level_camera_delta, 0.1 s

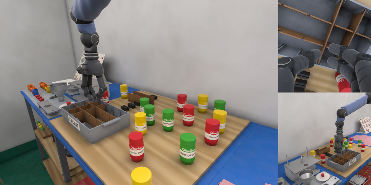R -223 261 753, -6 100 3, -85 -7 52, 14, tips 0 -19 177, 15 17 178, -15 17 178. Base. Camera 388, -2 32 95, 100 5 0

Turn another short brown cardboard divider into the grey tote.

R524491517500482500501t500500500i500500500m500500500 B500500500
